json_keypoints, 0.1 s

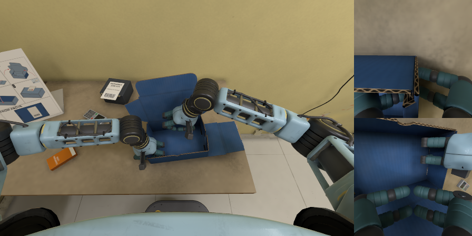R 418 10 103, 9 39 -92, -9 92 38, 4, tips 18 -12 106, 19 9 106, -19 9 105, -19 -9 105. L 343 103 -2, 1 -15 -99, -8 99 -15, 4, tips 19 12 107, 19 -9 105, -19 -8 104, -19 12 109. Base. Head 0 56. Camera 124 0 600, 56 0 -83, 0 -100 0
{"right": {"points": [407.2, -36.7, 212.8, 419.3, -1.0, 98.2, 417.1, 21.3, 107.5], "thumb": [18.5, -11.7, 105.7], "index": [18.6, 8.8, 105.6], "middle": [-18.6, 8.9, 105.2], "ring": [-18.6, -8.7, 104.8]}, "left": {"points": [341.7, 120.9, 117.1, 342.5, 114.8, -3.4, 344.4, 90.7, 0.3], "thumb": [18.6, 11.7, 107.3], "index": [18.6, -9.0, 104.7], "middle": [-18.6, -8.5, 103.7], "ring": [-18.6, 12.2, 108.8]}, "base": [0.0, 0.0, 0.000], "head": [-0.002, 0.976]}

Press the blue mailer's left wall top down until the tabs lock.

{"right": {"points": [410.4, -77.6, 216.7, 420.9, -67.6, 97.1, 419.0, -47.9, 100.3], "thumb": [18.5, -0.7, 98.7], "index": [18.6, -5.2, 93.6], "middle": [-18.6, -6.1, 93.2], "ring": [-18.6, 6.3, 93.8]}, "left": {"points": [341.7, 121.1, 116.7, 342.6, 112.5, -3.4, 344.1, 92.8, -0.3], "thumb": [18.6, 9.2, 106.4], "index": [18.6, -3.0, 98.9], "middle": [-18.6, -1.9, 98.4], "ring": [-18.6, 6.8, 106.2]}}
